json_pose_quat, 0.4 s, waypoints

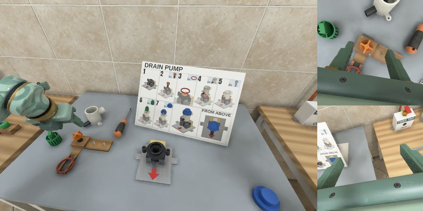R 432 -422 390, 77 -7 -63, -8 -100 3, 110. L 487 378 124, 41 9 -91, 26 -97 2, 62. Base. Head 8 39. Camera 193 12 487, 77 10 -63, 13 -99 0
{"right": {"position": [0.432, -0.422, 0.390], "rotation": [0.028, 0.904, -0.028, 0.426], "gripper": 0.110}, "left": {"position": [0.487, 0.378, 0.124], "rotation": [0.018, -0.968, -0.128, -0.216], "gripper": 0.062}, "base": [0.000, 0.000, 0.000], "head": [0.134, 0.675]}

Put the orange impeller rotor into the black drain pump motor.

{"right": {"position": [0.433, -0.422, 0.390]}, "left": {"position": [0.492, 0.387, 0.103], "rotation": [0.042, -0.960, -0.183, -0.206]}}
